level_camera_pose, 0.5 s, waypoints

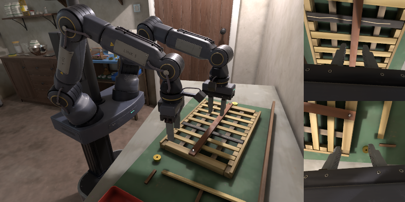R 42 382 509, 1 100 0, -40 0 -92, 60. L 226 400 643, 0 100 0, -79 0 61, 36. Base. Camera 506, -4 46 89, 100 9 0
R511596377501600500460500408060 L556600411500600500421500561036 B500500500

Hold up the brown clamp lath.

R512595378500600500439500421060 L557600411500600500421500561036
